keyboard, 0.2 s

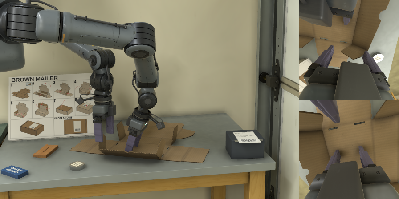R -88 633 1688, -31 94 10, 31 0 95, 60. L -188 573 1659, 0 100 -2, -31 -2 -95, 94. Base. Camera 1471, -1 26 97, 100 3 0

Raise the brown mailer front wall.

R> x1 L> d6 r4 w20 x1
